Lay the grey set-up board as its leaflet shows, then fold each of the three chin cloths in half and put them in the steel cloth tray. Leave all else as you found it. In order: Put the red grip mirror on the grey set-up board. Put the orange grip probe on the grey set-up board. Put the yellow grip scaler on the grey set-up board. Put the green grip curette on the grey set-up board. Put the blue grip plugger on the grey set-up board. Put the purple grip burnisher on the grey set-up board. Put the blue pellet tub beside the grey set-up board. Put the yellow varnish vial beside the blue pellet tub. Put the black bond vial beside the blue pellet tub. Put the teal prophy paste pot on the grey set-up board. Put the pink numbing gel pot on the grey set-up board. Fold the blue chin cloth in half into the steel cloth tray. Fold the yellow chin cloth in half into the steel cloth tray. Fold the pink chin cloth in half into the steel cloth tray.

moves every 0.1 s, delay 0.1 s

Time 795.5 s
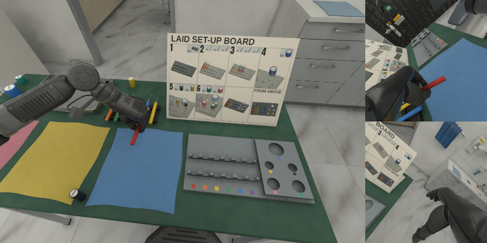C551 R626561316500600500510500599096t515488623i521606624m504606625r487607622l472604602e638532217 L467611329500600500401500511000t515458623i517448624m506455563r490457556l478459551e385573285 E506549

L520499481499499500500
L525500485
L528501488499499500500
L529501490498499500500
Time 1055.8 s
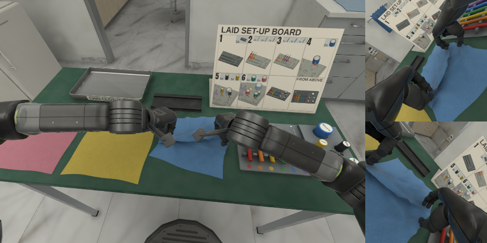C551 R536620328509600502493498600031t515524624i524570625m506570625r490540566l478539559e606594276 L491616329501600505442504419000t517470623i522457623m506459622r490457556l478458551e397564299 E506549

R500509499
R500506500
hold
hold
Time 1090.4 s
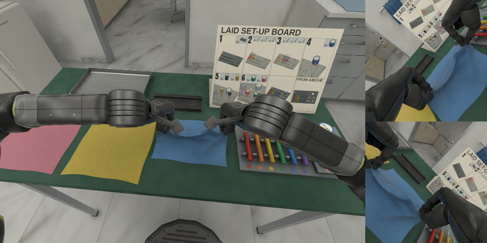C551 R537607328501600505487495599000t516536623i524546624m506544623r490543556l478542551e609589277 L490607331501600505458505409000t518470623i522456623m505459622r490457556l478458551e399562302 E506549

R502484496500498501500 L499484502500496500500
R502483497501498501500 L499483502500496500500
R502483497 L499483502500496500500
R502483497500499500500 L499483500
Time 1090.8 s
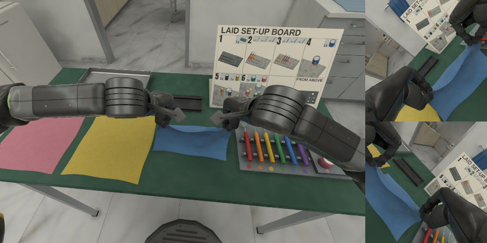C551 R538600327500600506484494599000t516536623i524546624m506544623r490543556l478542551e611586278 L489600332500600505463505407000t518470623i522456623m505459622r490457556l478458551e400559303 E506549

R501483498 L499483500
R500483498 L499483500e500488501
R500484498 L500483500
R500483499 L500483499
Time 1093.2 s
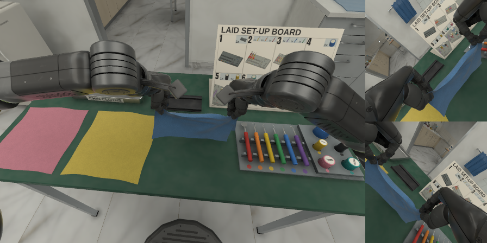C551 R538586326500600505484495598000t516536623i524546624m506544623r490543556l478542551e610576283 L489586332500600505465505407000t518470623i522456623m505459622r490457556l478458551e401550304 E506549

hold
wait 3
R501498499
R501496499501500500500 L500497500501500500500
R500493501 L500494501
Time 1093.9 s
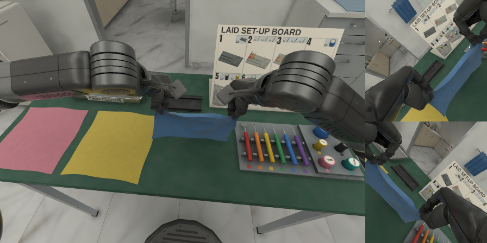C551 R539585326500600505484495598000t516536623i524546624m506544623r490543556l478542551e610576283 L489586332500600505465505407000t518470623i522456623m505459622r490457556l478458551e401550304 E506549

R500489503502500500500 L500488503502500500500
R500485504503500500500 L500484504503500500500
R501484504503500499500e499488505 L500484505503500500500
R501486504503500499500e502486503 L501487504503500500500
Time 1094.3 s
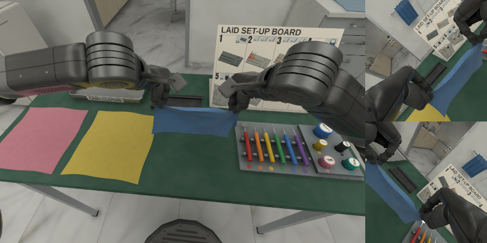C551 R539581328500600509484492598000t516536623i524546624m506544623r490543556l478542551e610574285 L489581334500600508465508407000t518470623i522456623m505459622r490457556l478458551e401548304 E506549

R500490503e504486502 L501490502
R500493501e504489501 L501493501
Re503494500 L500496500
hold
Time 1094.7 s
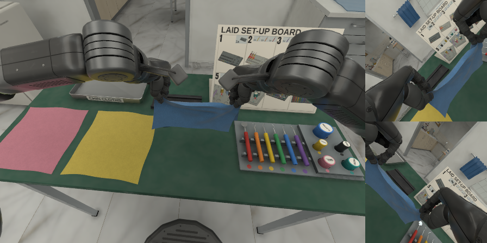C551 R539577330501599511483490598000t516536623i524546624m506544623r490543556l478542551e611569286 L489577336500599510465510407000t518470623i522456623m505459622r490457556l478458551e402546305 E506549

hold
hold
hold
hold
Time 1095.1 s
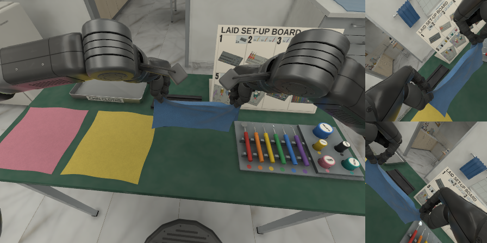C551 R539577330501599511484490598000t516536623i524546624m506544623r490543556l478542551e611568286 L489577336500599510465510407000t518470623i522456623m505459622r490457556l478458551e402546305 E506549

hold
B500505500
B501514500
B501524500
L495500500500500499500 B502533500
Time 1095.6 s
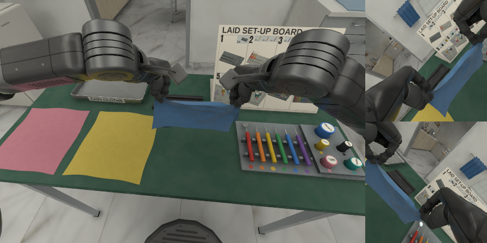C551 R538578330500599511484489598000t516536623i524546624m506544623r490543556l478542551e611568286 L489577336500599510464509407000t518470623i522456623m505459622r490457556l478458551e401546305 E506549

B502541500
L497499499 B503548500
B503554500
B503560500
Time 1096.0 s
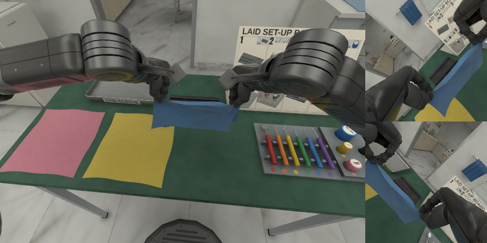C551 R538577330501599511484490598000t516536623i524546624m506544623r490543556l478542551e613568286 L489577336501599510465510407000t518470623i522456623m505459622r490457556l478458551e404546304 E506549

B503564500
B503566500
B503569500
B503568500
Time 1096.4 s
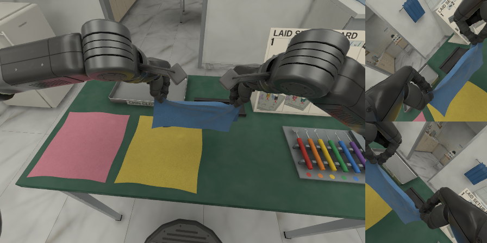C551 R539577330501599511484490598000t516536623i524546624m506544623r490543556l478542551e614568285 L489577336501599510465510407000t518470623i522456623m505459622r490457556l478458551e405546304 E506549

B504565500
B504562500
B503558499
B502553499
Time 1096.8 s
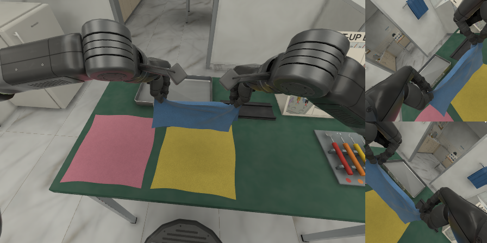C551 R539577330501599511484490598000t516536623i524546624m506544623r490543556l478542551e615568285 L489577336501599510465510407000t518470623i522456623m505459622r490457556l478458551e405546304 E506549

B502546500
B502539501
B502530500
B501521500
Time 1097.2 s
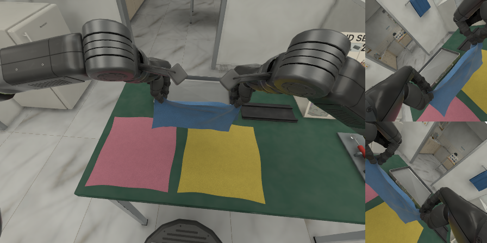C551 R539577330501599511484490598000t516536623i524546624m506544623r490543556l478542551e614568285 L490577336501599510465510407000t518470623i522456623m505459622r490457556l478458551e405546304 E506549

B501511500
hold
hold
hold
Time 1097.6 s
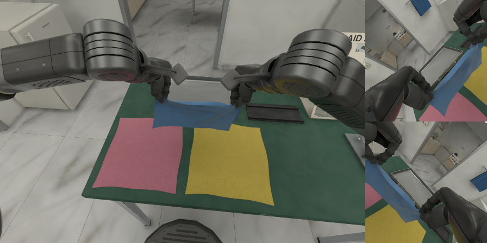C551 R539577330501599511484490598000t516536623i524546624m506544623r490543556l478542551e612568285 L490577336501599510465510407000t518470623i522456623m505459622r490457556l478458551e403546305 E506549

hold
hold
hold
hold
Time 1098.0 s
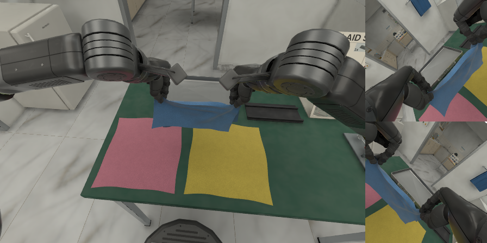C551 R539577330501599511484490598000t516536623i524546624m506544623r490543556l478542551e611568286 L489577336501599510465510407000t518470623i522456623m505459622r490457556l478458551e402546305 E506549

hold
hold
hold
hold
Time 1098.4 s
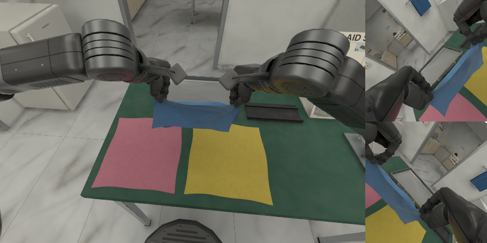C551 R539577330501599511484490598000t516536623i524546624m506544623r490543556l478542551e611568286 L489577336501599510465510407000t518470623i522456623m505459622r490457556l478458551e402546305 E506549

hold
hold
hold
R500499501 L500499501
R501499504 L501499504
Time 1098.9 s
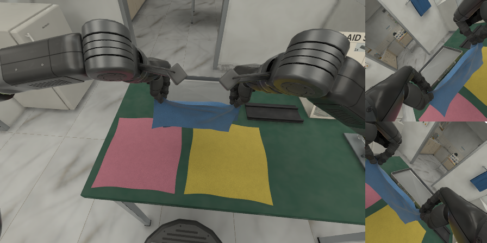C551 R539577330501599511484490598000t516536623i524546624m506544623r490543556l478542551e611568286 L489577336501599510465510407000t518470623i522456623m505459622r490457556l478458551e402546305 E506549

R501499510501500500500 L502499510501500500500
R502499514 L502499514
R503499516501500500500 L502499517501500500500
R503499517501500500500 L502499517
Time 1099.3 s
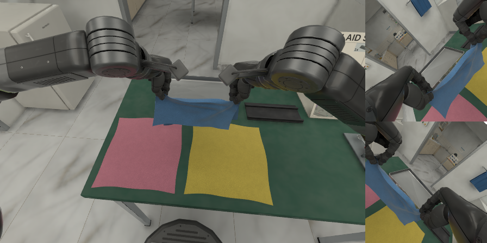C551 R539578334501599511484489598000t516536623i524546624m506544623r490543556l478542551e611568286 L490577340501599511464510407000t518470623i522456623m505459622r490457556l478458551e403547305 E506549

R503499517502500500500 L502499517502500499500
R502499517 L502499517
R502499517 L503499517502500500500
R502499518501500500500 L503498518
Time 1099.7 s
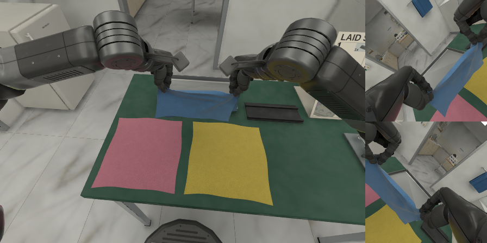C551 R541578341501599513484488598000t516536623i524546624m506544623r490543556l478542551e610568286 L491578347501599512464512407000t518470623i522456623m505459622r490457556l478458551e404548306 E506549

R503499518502500500500 L503499518502499500500
R503499517 L503499517
R503499517 L503499517
R503499517502500500500 L502499517501500500500e505498503
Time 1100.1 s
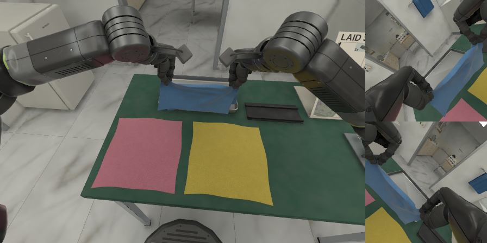C551 R542578349501599514484486598000t516536623i524546624m506544623r490543556l478542551e609568287 L492578355501599514465513407000t518470623i522456623m505459622r490457556l478458551e407548308 E506549

R503499517 L502499517502500499500
R502498517 L502499517
R502498517501500500500 L503498517502500500500
R502499517502500500500 L503499517
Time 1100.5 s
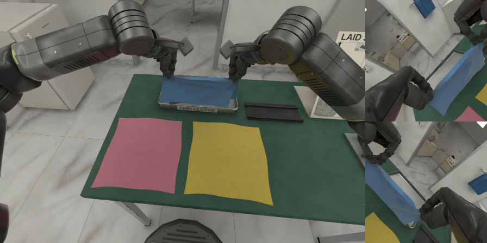C551 R543577357501599515484485598000t516536623i524546624m506544623r490543556l478542551e607568289 L493577363502599515465515408000t518470623i522456623m505459622r490457556l478458551e409548309 E506549

R503502516 L502502516502500500500
R502504514502500500500 L502505514
R502509511502500499500 L501508512502500500500
R501512509502500499500 L501511510
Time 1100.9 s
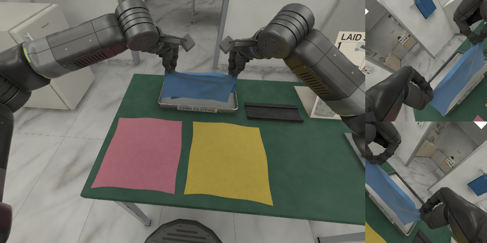C551 R544579364501599517484484597000t516536623i524546624m506544623r490543556l478542551e605568290 L494579370501599517465517408000t518470623i522456623m505459622r490457556l478458551e412549310 E506549

R501514508502500500500e500505498 L501514508502500499500
R500515508502500500500 L501515508502500499500
R501515509502500500500 L500515509502500500500
R501514510502500500500 L501513510502500500500
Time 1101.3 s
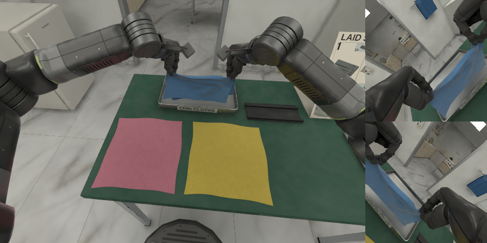C551 R544585368502598519483481597000t516536623i524545624m506544623r490543556l478542551e605571289 L495585375502598519465519408000t518470623i522456623m505459622r490457556l478458551e413553311 E506549

R502512511502500500500 L502513511502500500500
R502512512 L501512512
R501511513502500500500 L501512512501500499500
R501511513 L501511513502500499500e505503502
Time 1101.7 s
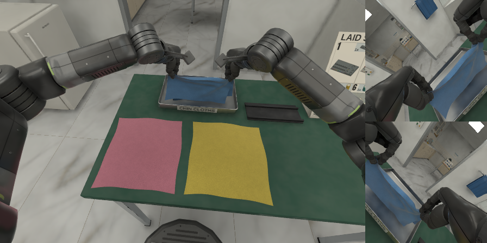C551 R545591374502598521483479596000t516536623i524545624m506544623r490543556l478542551e604574289 L495591380502598521465521409000t518470623i522456623m505459622r490457556l478458551e415556311 E506549

R501512512 L501511513e506503502
R501511512501500500500 L501510512
R501510511502500500500 L501510510501500500500
R501508509 L500508509
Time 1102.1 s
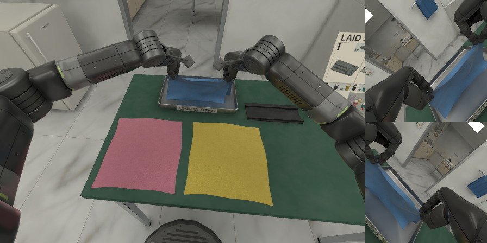C551 R545596379502597523483478596000t516536623i524545624m506544623r490543556l478542551e602576290 L496596385502597523465522409000t518470623i522456623m505459622r490457556l478458551e417558312 E506549

R500505505 L500505506501500500500
R500502503 L500502503
L500501501501500500500
hold
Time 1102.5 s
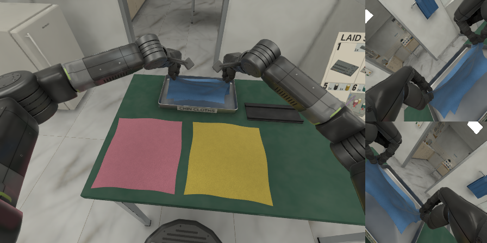C551 R546599382502597524483477596000t516536623i524545624m506544623r490543556l478542551e600577290 L496599389502597524465523409000t518470623i522456623m505459622r490457556l478458551e419560312 E506549

hold
hold
R500497497500501500500 L500496497
R500494495500502501500 L500494494499500500500
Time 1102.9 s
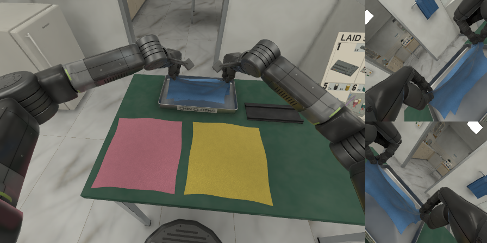C551 R546599383502597524483477596000t516536623i524545624m506544623r490543556l478542551e600577290 L496599389502597524465523409000t518470623i522456623m505459622r490457556l478458551e419560312 E506549

R500489491499503501500 L499489490
R500486487499505501500 L498485487498500500500
R499483485499506501500 L498483486
R499483486498505501500 L498483486498500500500
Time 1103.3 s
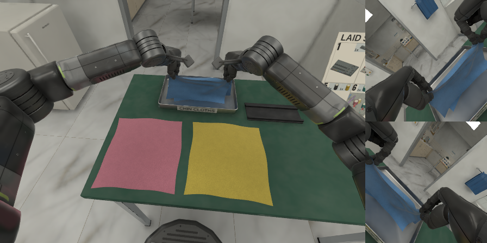C551 R546595379502597523489478597000t516536623i524545624m506544623r490543556l478542551e601576290 L495595385502597522465522409000t518470623i522456623m505459622r490457556l478458551e417558312 E506549

R499482487498503501500 L498482487498500500500
R499481489498502501500 L499480489498500501500
R499480490497501500500 L499480490497500501500
R499480491497500500500e500487505 L500480490
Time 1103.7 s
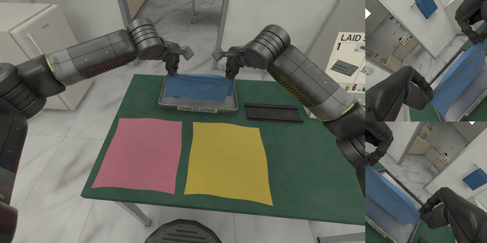C551 R545588374502598520494480598000t516536623i524546624m506544623r490543556l478542551e602574291 L495587380502598520465519408000t518470623i522456623m505459622r490457556l478458551e415555311 E506549

R498483488e503489502 L499484489498500500500e497489499
R498488485499500500500 L498488486
R499492481 L498492482
R499496479 L498497479
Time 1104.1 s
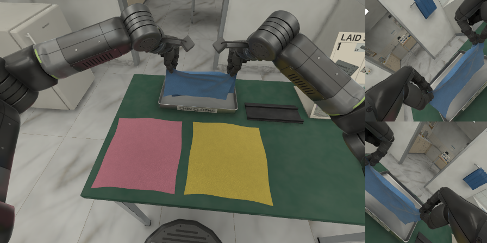C551 R545582369502598518494483598000t516536623i524546624m506544623r490543556l478542551e603570291 L494581375502598517465517408000t518470623i522456623m505459622r490457556l478458551e414550311 E506549

R498499478 L498499477
R498500478 L498499478
R498499478 L498499478
R498499478 L498500478
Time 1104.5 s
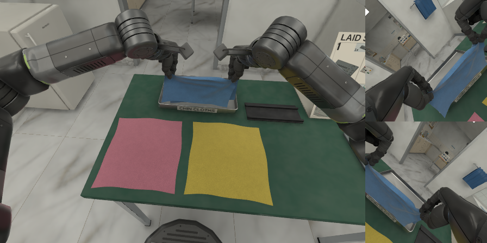C551 R544581360502598518494483598000t516536623i524546624m506544623r490543556l478542551e606571289 L493581366502598518465517408000t518470623i522456623m505459622r490457556l478458551e410551309 E506549

R498501479 L498501479
R498503481 L498503480
R498508483 L499508483e495501497
R498512486 L499513486
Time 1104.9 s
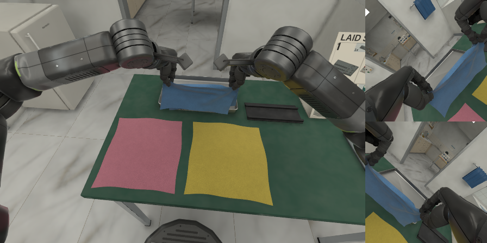C551 R543583352502598518494482598000t516536623i524546624m506544623r490543556l478542551e608572287 L493583358502598518465517408000t518470623i522456623m505459622r490457556l478458551e407552308 E506549

R499516491 L499515492
R500517497 L500517496
R500518502 L500518502
R501517507 L501517507
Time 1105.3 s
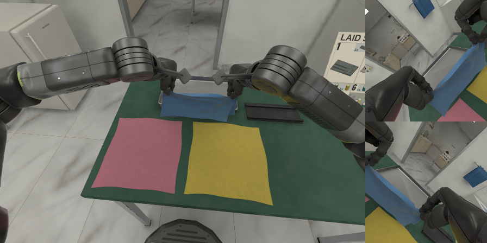C551 R543590349502598517494483598000t516536623i524546624m506544623r490543556l478542551e609576284 L492590355502598517465517408000t518470623i522456623m505459622r490457556l478458551e406554307 E506549

R502512512 L501512512
R502508516501500500500e498500502 L502508516501500500500
R501503518 L502503518
R502500519502500500500 L502501519502500500500
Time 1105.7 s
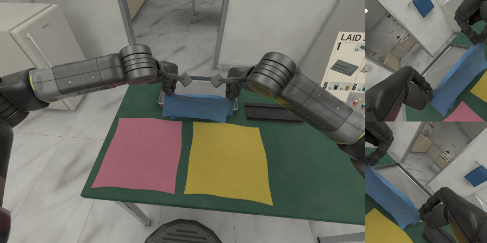C551 R543595355502598518494483598000t516536623i524546624m506544623r490543556l478542551e609578284 L493595361502598518465517408000t518470623i522456623m505459622r490457556l478458551e407557307 E506549

R502499520502500500500 L501498520
R502499520502500500500 L502499520502500500500e507498504
R502499520502500500500 L502499520e507498504
R502500520 L502500520502500499500e508500504
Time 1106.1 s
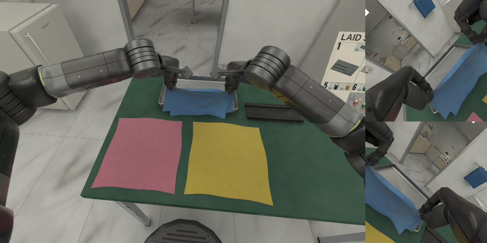C551 R544595364502598519494481598000t516536623i524546624m506544623r490543556l478542551e606577286 L494595370501598520465519408000t518470623i522456623m505459622r490457556l478458551e410557309 E506549

R502502519502500500500 L502501520e508502504
R502502519 L501503519502500500500e509502504
R502502517 L501502517
R501501514501500500500 L501501513
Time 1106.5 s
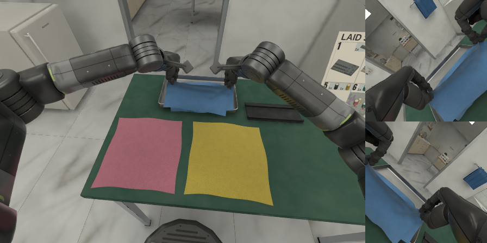C551 R545596372502598521494479598000t516536623i524546624m506544623r490543556l478542551e604577288 L494596379502598521465521409000t518470623i522456623m505459622r490457556l478458551e413558310 E506549

R501502509 L501501509
R501500505501500500500 L500501505
L501499502
R500499500501500500500 L500499500501500500500
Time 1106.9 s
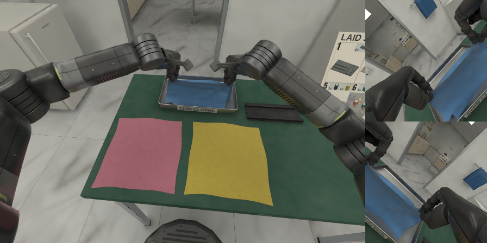C551 R546597376502598522494478597000t516536623i524546624m506544623r490543556l478542551e602577289 L495597382502598522465521409000t518470623i522456623m505459622r490457556l478458551e415558311 E506549

R500499499
hold
hold
hold
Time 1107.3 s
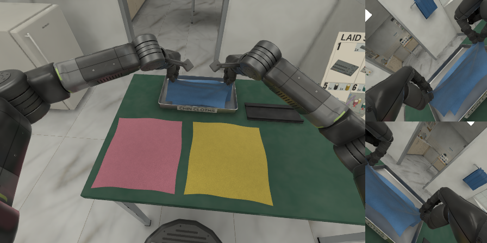C551 R546597376502597522494478597000t516536623i524546624m506544623r490543556l478542551e602577289 L495597383502597522465522409000t518470623i522456623m505459622r490457556l478458551e415558311 E506549

hold
R500500500 L500500500
R500501502 L501501502
R500504506501500500500 L501504505501500500500
R501506508 L501506508
R501508510501500500500 L500508510501500500500
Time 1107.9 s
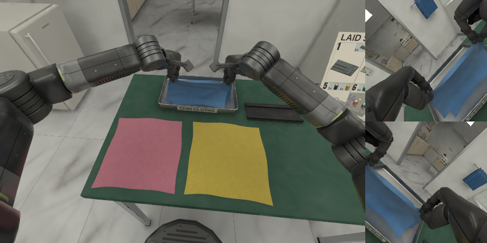C551 R546598378502597523494477597000t516536623i524546624m506544623r490543556l478542551e601577290 L495598384502597523465522409000t518470623i522456623m505459622r490457556l478458551e416559312 E506549

R501507510502500500500 L501507510502500499500
R501507510 L501507510
R502507510 L501507510m499504498
R501507511502500500500 L500507510501499500500
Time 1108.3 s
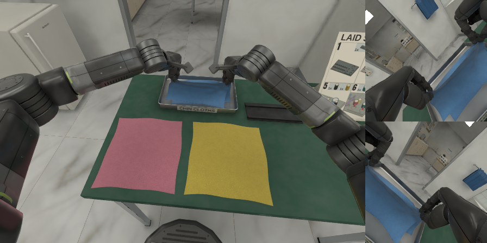C551 R546602383502597524494476597000t516536623i524546624m506544623r490543556l478542551e599579290 L496602389502597524465524410000t518469623i522456624m505465618r490457556l478458551e418561312 E506549

R501508510 L500508510502499500500
R501508510 L501508510502500500500
R502507510501500500500 L501507510
R501507510502500499500 L500507510501500500500
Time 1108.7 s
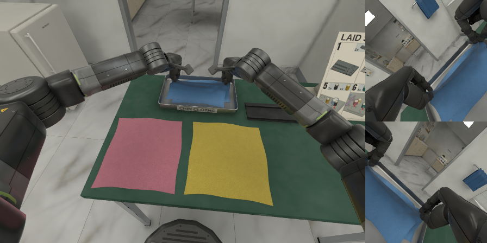C551 R547606388502597526494475597000t516536623i524546624m506544623r490543556l478542551e597580291 L496606394502596526465525410000t518469623i522456623m504465619r490457556l478458551e421563313 E506549

R501508510 L501508510502500500500
R501508510501500500500 L501508509
R502508510501500500500 L501508509e508501502
R501508510502500500500 L500508509501500500500
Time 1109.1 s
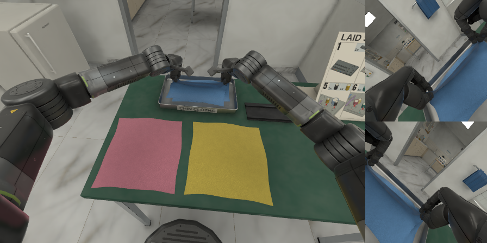C551 R547609393503596527494473596000t516536623i524546624m506544623r490543556l478542551e594581292 L496609398502596528465527410000t518469623i522456623m504465619r490457556l478458551e424565313 E506549

R501509509 L501508509
R501509509 L501509509501500500500
R501509509501500500500 L501509509
R501508509 L501509509502500499500
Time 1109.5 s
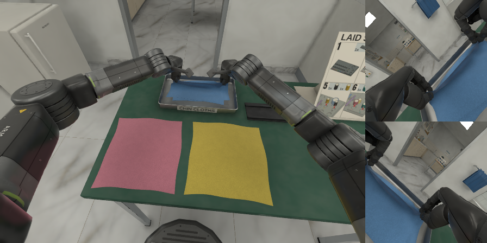C551 R548614397503596528494472596000t516536623i524546624m506544623r490543556l478542551e591582293 L497614403502596528465527410000t518469623i522456623m504465619r490457556l478458551e428566314 E506549

R501508509501500500500 L500509509
R501508509502500500500 L500508509
R501509509 L501507509501500500500
R501508508 L501507508
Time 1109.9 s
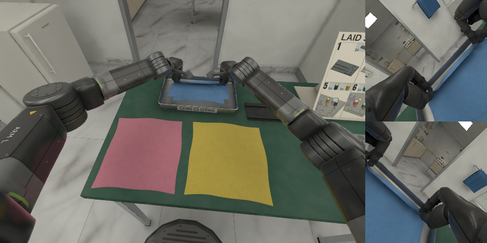C551 R548618401503595530494470595000t516536623i524546624m506544623r490543556l478542551e588582294 L497618407503595530465529411000t518469623i522456624m504465619r490457556l478458551e432568314 E506549

R501505506501500500500 L501506506501500500500
R501503504 L500504504
R500502502 L500502502
hold
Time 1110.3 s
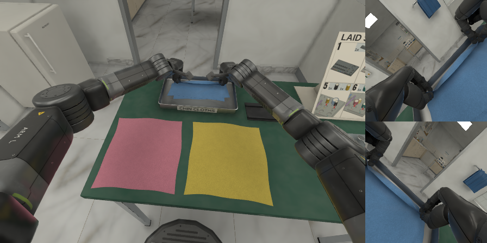C551 R548620404503595531494470595000t516536623i524546624m506544623r490543556l478542551e585582295 L498620410503595531465530411000t518469623i522456624m504465619r490457556l478458551e435570315 E506549

hold
R500500499 Lm500503497
hold
hold
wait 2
